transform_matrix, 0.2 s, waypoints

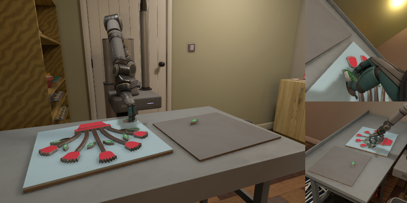R 451 -68 64, -4 1 -100, 100 -3 -4, 18, tips 13 24 104, 18 54 105, 3 55 105. Base. Camera 1211 -233 329, -92 32 -24, 33 94 -2
matrix: 0.027 0.999 -0.037 0.451 1.000 -0.027 0.011 -0.068 0.010 -0.037 -0.999 0.064; gripper: 0.018; thumb: 0.013 0.024 0.104; index: 0.018 0.054 0.105; middle: 0.003 0.055 0.105
base: 0.000 0.000 0.000

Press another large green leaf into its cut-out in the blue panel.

matrix: 0.190 0.982 -0.013 0.448 0.982 -0.190 0.003 -0.089 0.001 -0.013 -1.000 0.055; gripper: 0.015; thumb: 0.013 0.026 0.104; index: 0.017 0.053 0.105
